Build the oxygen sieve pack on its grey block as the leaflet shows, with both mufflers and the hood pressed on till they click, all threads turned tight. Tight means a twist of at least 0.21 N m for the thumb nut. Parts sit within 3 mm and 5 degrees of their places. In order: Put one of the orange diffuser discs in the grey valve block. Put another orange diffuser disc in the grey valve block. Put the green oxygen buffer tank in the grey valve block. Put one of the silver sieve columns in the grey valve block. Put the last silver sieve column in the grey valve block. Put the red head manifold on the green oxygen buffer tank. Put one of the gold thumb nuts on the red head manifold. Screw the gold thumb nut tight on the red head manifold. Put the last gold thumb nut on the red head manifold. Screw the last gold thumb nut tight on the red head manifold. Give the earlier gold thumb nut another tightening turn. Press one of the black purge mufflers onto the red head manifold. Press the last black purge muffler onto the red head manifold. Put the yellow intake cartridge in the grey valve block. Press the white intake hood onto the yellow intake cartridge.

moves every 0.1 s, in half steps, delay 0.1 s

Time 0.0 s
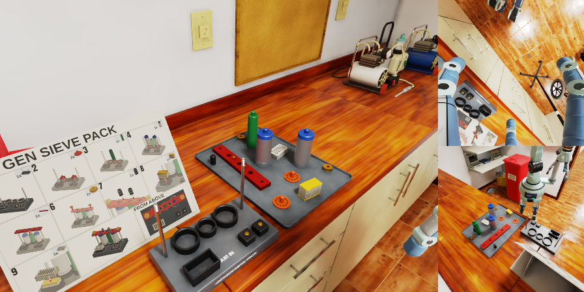C532 R574565302500600500456500410142t500418647i571541647m429541647e660493317

hold
R500492500
R499476501e501480499
R499462501501500501500e500460497
R496460501e500448497
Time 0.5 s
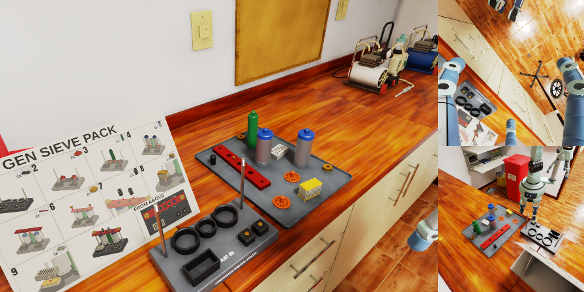C532 R574561301499600500456500410142t500418647i571541647m429541647e660492317

R496474501e499456496
R501488499499500499500e499476499
R506500497
hold
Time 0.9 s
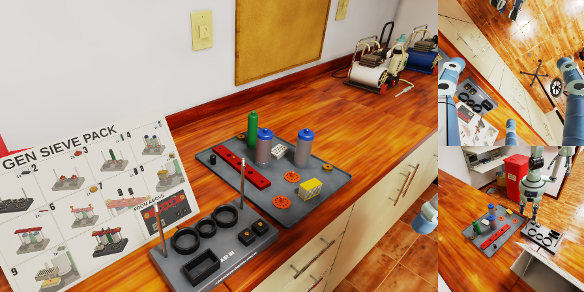C532 R574557302500600500456500410142t500418647i571541647m429541647e660483317

hold
hold
hold
B505502494
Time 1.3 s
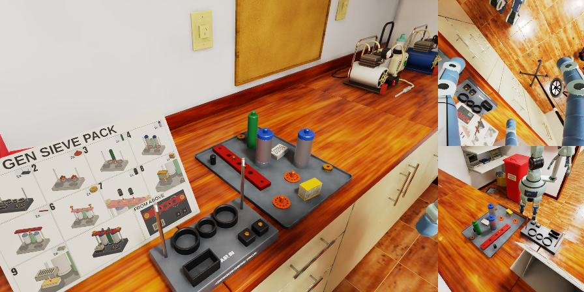C532 R574557302500600500456500410142t500418647i571541647m429541647e660483317

B516505482
B530509466
B543512452
B552515442
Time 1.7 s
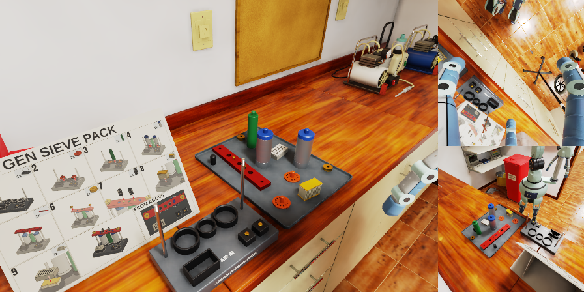C532 R565556309499600500449499414142t500418647i571541647m429541647e653483318

B556516437
B555515437
B551514442
B543512451
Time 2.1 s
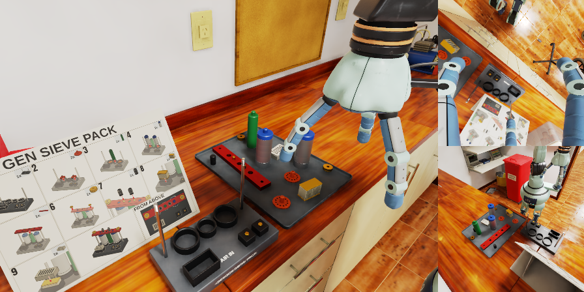C532 R541557333500600500434500425142t500418647i571541647m429541647e630483324

B531509464
B517505479
hold
hold
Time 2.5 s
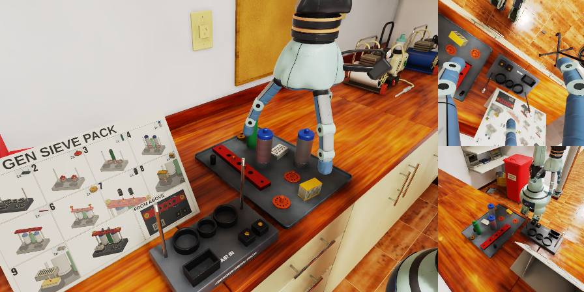C532 R530557347500600499427500431142t500418647i571541647m429541647e617483331

hold
hold
hold
hold
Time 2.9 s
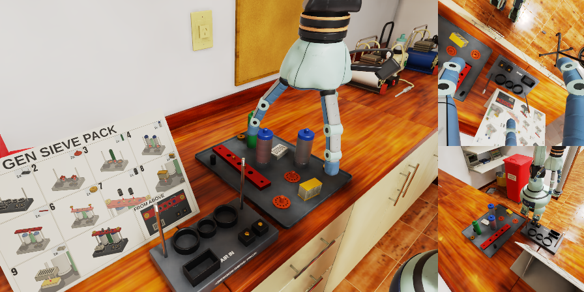C532 R532557346500600500428500431142t500418647i571541647m429541647e617483331

hold
R503512512500502500500t500504500i496498500m504498500
R506528527500504500500t500512500i490494500m510494500
R508544545498512499500i490494500m510494500
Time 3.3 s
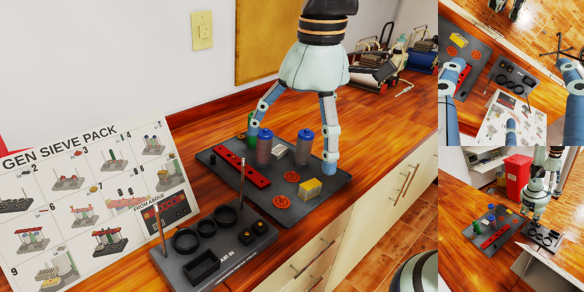C532 R532558348500600500427500432142t500421647i568539647m432539647e617483331

R511558558496520498500t500510499i491495499m509495499
R516574573494530499500t500506500i491495500m509495500
R517584584493538501500t500505500i490495500m510495500
R517588589494540499500t500505500i490494500m510494500
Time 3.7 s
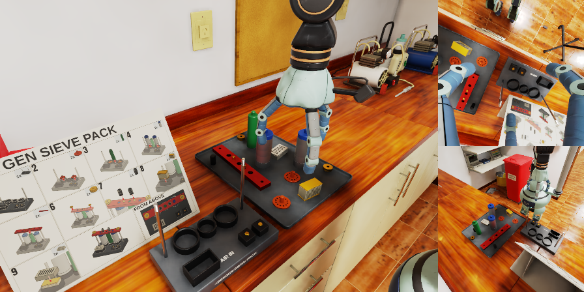C532 R535573362500600495416497446114t500434647i555532647m445532647e612484332

R519590590494542499500t500507500i490494500m510494500
R517592589495542502500t500508500i490494500m510494500
R519592585495540502500t500508500i490494500m510494500
R515590570495536502500t500508500i490494500m510494500
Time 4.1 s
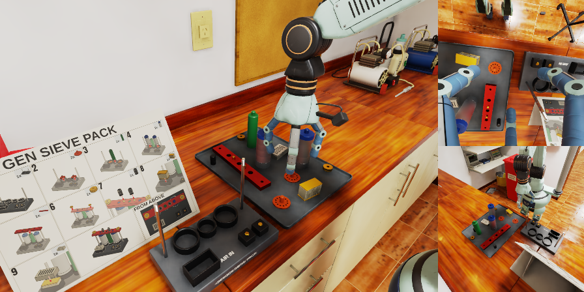C532 R538593381497599489403495475089t500442647i543525647m457525647e601486340

R511584553497530503500t500508500i490494500m510494500
R506570531499518502500t500509500i489494500m511494500
R503554512502508501500t500511500i489494500m511494500
R501530503502504501500t500512500i489494500m511494500
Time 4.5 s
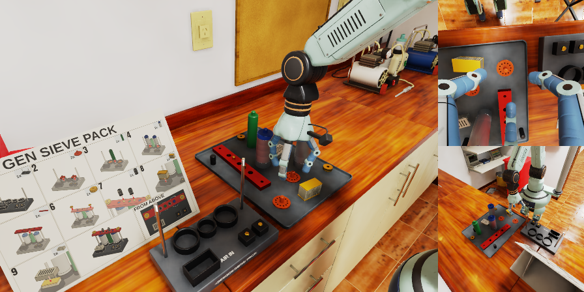C532 R540610391494599487400493493064t500453647i531518647m469518647e592491352

Rt500512500i489494500m511494500
Rt500512500i495497500m505497500
Rt500512500i495497500m505497500
R500500500t500513500
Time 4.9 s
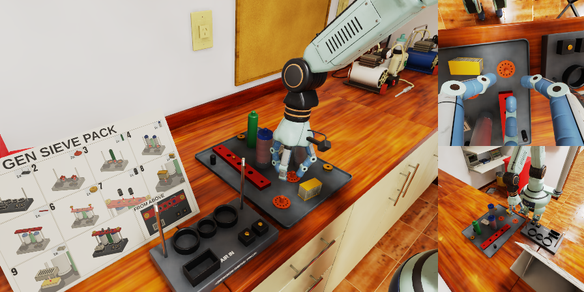C532 R540612391494599487400493495038t500468647i521512647m479512647e591492353

Rt500504498i492495497m508495497
Rt500514494i480488489m520488489
Rt500505498i494496497m506496497
Rt500512496i489494494m511494494
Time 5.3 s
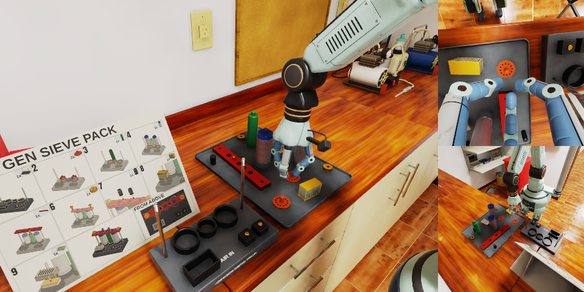C532 R540612391494599488400493495009t500481643i508505642m492505642e591492353

R500508500t500496504i511507506m489507506
R499522502
R499540502
R498556504
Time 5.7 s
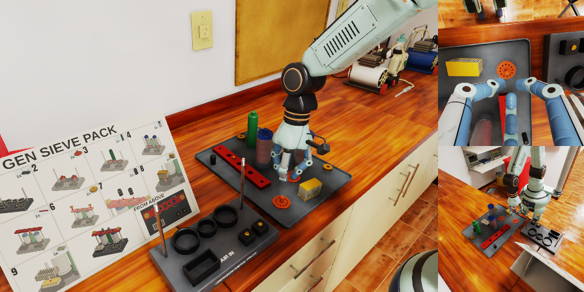C532 R540615391494599487400493495020t500480646i515509646m485509646e590493354

R499566502t500499500
R499566502
R500556500
R500542500
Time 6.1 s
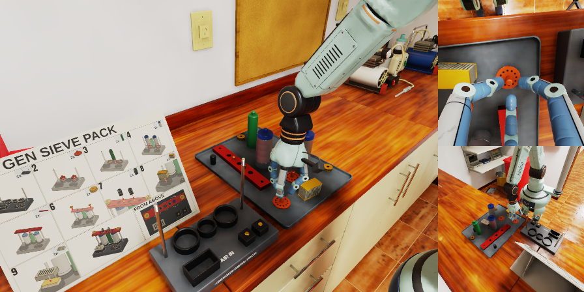C532 R540629392494599487400493495025t500479647i518510647m482510647e583498361

R500526500
R500510500
hold
hold
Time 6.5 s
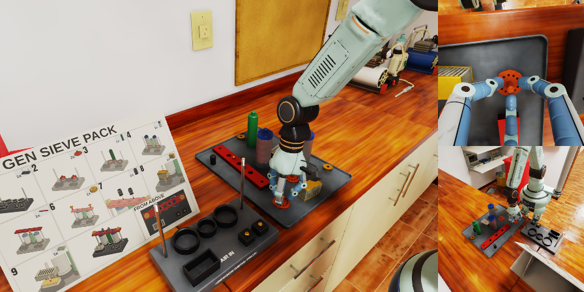C532 R540634392494599488400493495025t500479647i518510647m482510647e581501364

Rt500505500i495497500m505497500
hold
Rt500505500i495497500m505497500
Rt500505500i495497500m505497500
Rt500505500i495497500m505497500
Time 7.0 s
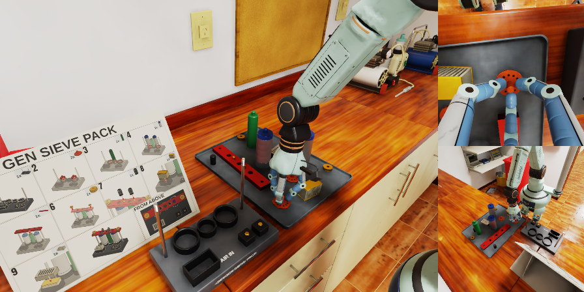C532 R540634392494599488400493495016t500484647i514508647m486508647e581501364

Rt500505500i495497500m505497500
Rt500501499i498499499m502499499
Rt500506497i492495495m508495495
Rt500510494i486492491m514492491
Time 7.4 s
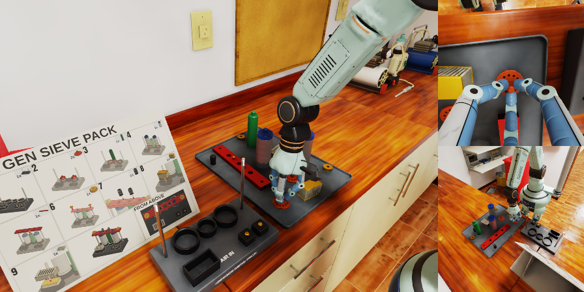C532 R540634392494599488400493495009t500487647i511506648m489506648e581501364

Rt500513493i483490489m517490489
Rt500513493
hold
hold
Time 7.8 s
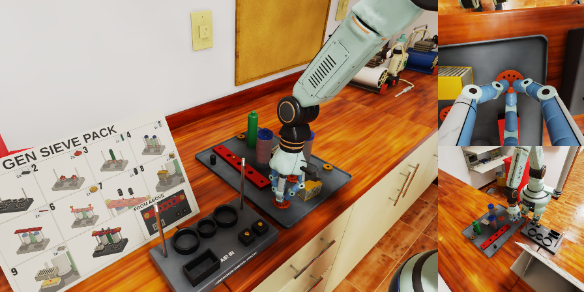C532 R540634392494599488400493495006t500488646i509505647m491505647e581501364

R500482500
R499460497
R498436495500498500500
R495418487
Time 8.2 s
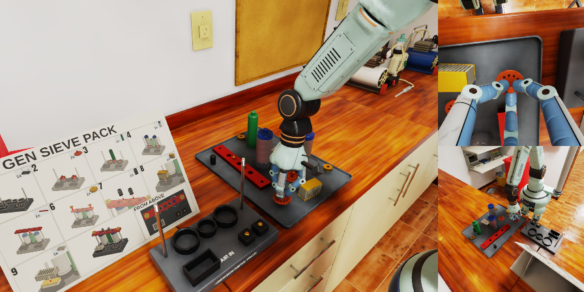C532 R540628392494599488400493494006t500488646i509505647m491505647e583499362

R485400469
R477394448500498500500
R467404426500496500500
R459420411498496499500
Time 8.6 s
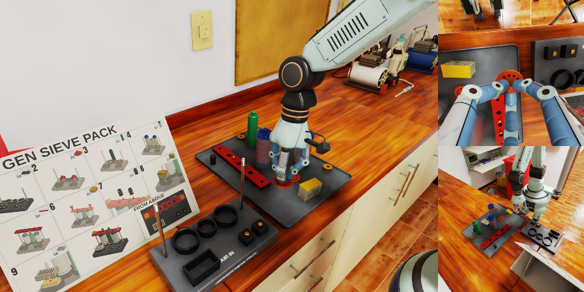C532 R536606383493599488401492493006t500488646i509505646m491505647e592490349

R447434402498496499500
R439444401498496499500
R425444412
R410442427497496501500
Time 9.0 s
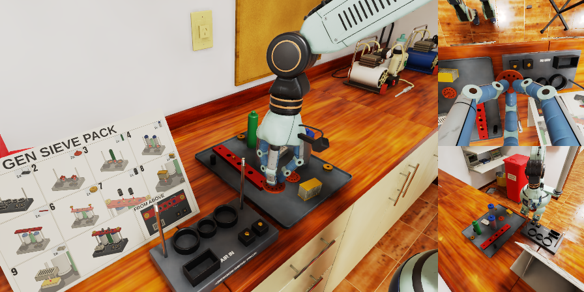C532 R525592362495599488401493490006t500488646i509505646m491505647e598487339

R397444447
R386446466497496501500
R379448486
R380456499498496499500
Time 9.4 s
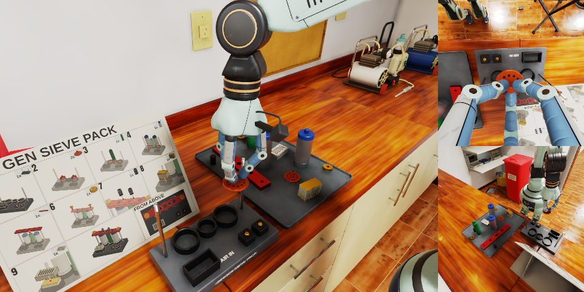C532 R502579352495599488401493487006t500488646i509505646m491505647e588489338

R388474505
R402494504499498502500
R433518503
R466532502
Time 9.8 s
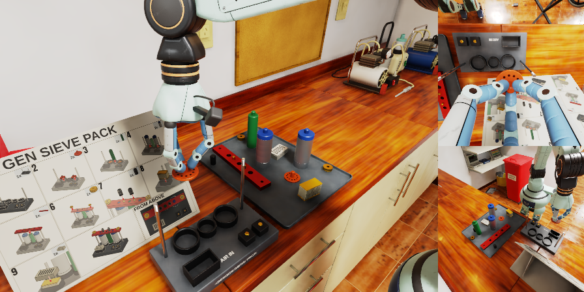C532 R480575352496599487401494485006t500488646i509505646m491505647e569499341

R487524501
hold
hold
hold
R502516501
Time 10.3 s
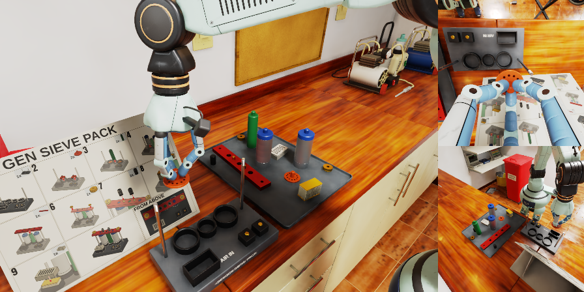C532 R477579352495599487401493485006t500488646i509505646m491505647e564502342

R502536501
R502558501
R503576499
R504594500
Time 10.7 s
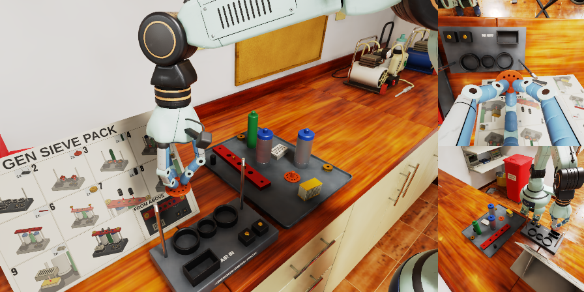C532 R477586352495599487401493485006t500488646i509505646m491505647e563503342

R504606500
R503600499
R500586500
R500568500
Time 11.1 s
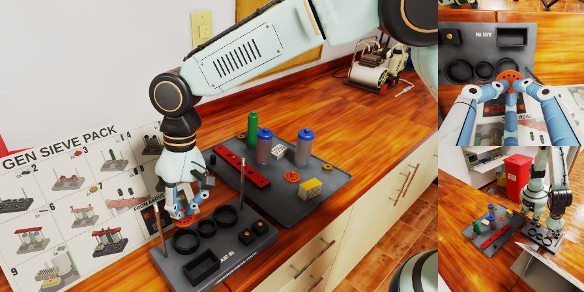C532 R478607352495599487401494485006t500488646i509505646m491505647e558508344

R500548500
R502524501
R502508501
hold
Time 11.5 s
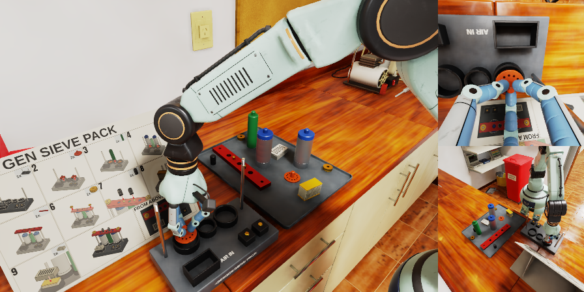C532 R478619352495599487401493486006t500488646i509505646m491505647e555511345

hold
R500502500
R500506500
R500510500
R500512500
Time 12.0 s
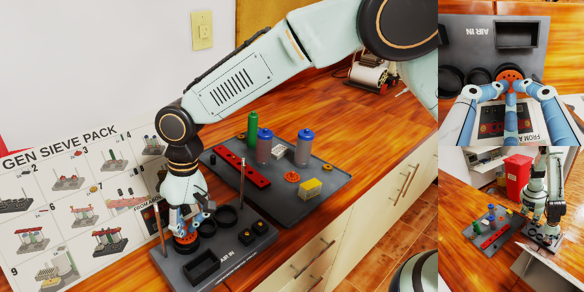C532 R478619352495599487401493486006t500488646i509505646m491505647e554512345

R500512500
R500510500
R500510500i485490490m515490490
R500510500
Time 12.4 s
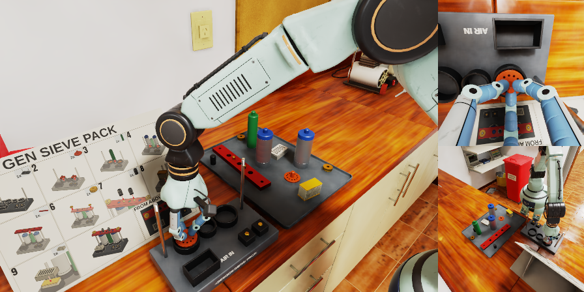C532 R478622352495599487401493486006t500488646i509505646m491505647e553513345

R500512500
R500512500
R500512500
R500510500
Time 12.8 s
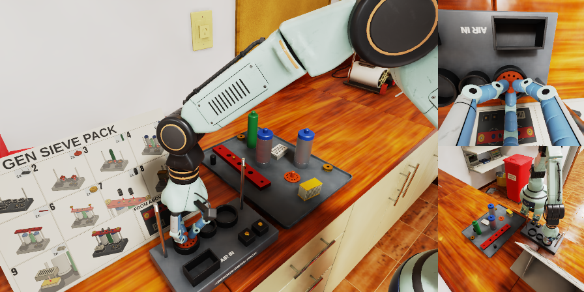C532 R478624352495599487401493486006t500488646i509505646m490505647e553514345

R500510500
R500512500
R500510500
R500500500
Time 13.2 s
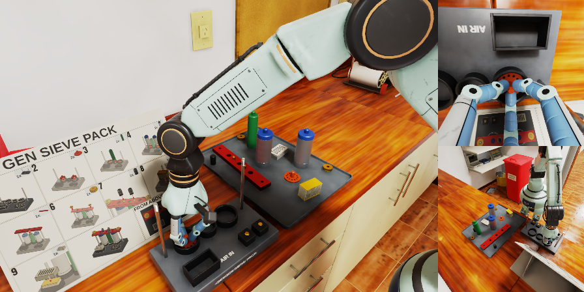C532 R478626352495599487401493486006t500488646i510505646m491505646e552515346

hold
hold
hold
hold
hold
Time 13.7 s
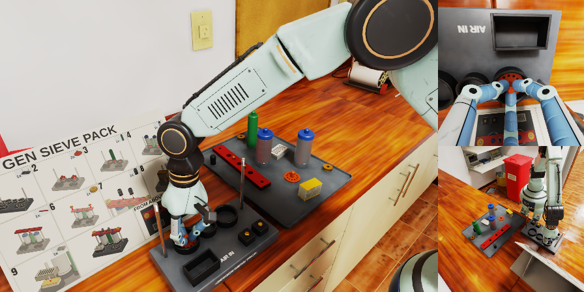C532 R478626352495599487401493486006t500488646i510505646m491505646e552515346

R501500498t500509496i489493493m511493493
Rt500503499i497498498m503498498
Rt500499500i501501500m499501500
Rt500497500i503502500m497501500
Rt500496500m497501500
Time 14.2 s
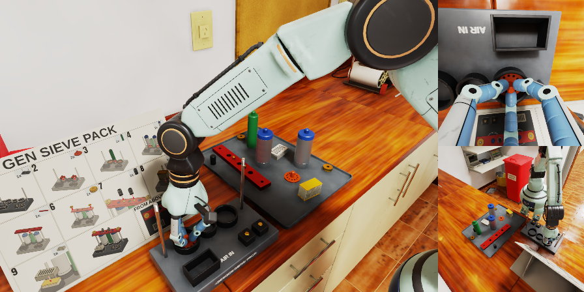C532 R478626352495599487401493486010t500487646i511506647m489506647e552514345

hold
Rt500500499
Rt500501500
Rt500501500
Rm498501500
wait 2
R500484500t500495500i505503500m493504501
R504466500m492505501
